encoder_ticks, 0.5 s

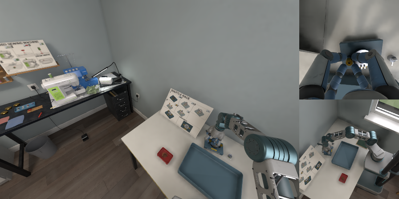R joints 33 -61 58 65 0 57 154, 643 144 815, 0 0 -100, -59 -81 0, 26, tips 0 -22 157, 22 0 157, 0 22 158, -22 0 157. Torso joints 580. Base. Camera 4 221 1564, 58 53 -62, 67 -74 0
2429,1350,2707,2784,2046,2700,3799,26,0,-22,157,22,0,157,0,22,158,-22,0,157,580,0,0,2048

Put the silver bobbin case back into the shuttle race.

2438,1348,2674,2791,2045,2726,3715,13,0,-17,156,17,0,156,0,16,156,-17,0,156,580,0,0,2048
